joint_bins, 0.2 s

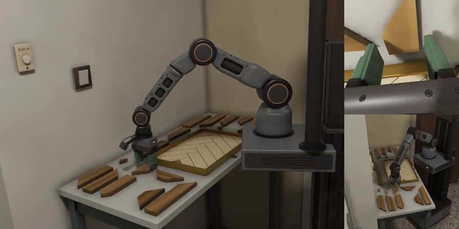R joints -12 51 88 0 40 -54, 561 106 45, 0 0 -100, 91 -41 0, 58. Torso joints 533. Base. Camera 145 1382 602, 22 -94 -27, -98 -21 -7

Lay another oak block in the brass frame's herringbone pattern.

128 131 127 128 126 128 158 128 128 128 128
